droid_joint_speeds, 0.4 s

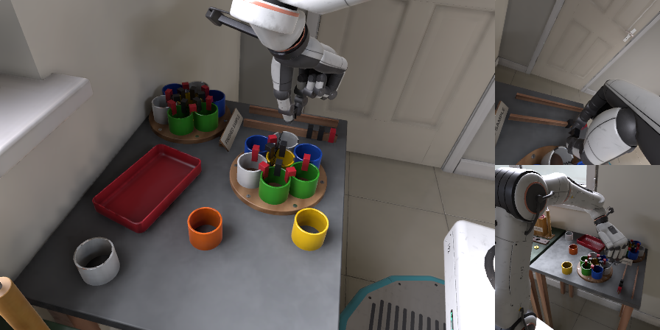R joints -3 14 99 -69 103 88, 549 -122 103, -3 -5 -100, -30 -95 6, 1, tips 22 51 176, 23 81 177, 9 64 89, -14 61 80, -31 60 72. Torso joints 309. Base. Camera 432 476 493, 25 -70 -67, -93 -37 5

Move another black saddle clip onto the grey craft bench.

[0.24, -0.22, 0.50, 0.08, -0.98, -0.05, 1.00, 0.000, 0.000, 0.000, 0.000, 0.000, 0.000, 0.000, 0.000, 0.000, 0.000, 0.000, 0.000, 0.000, 0.000, 0.000, 0.000, 0.000, 0.000, 0.000]
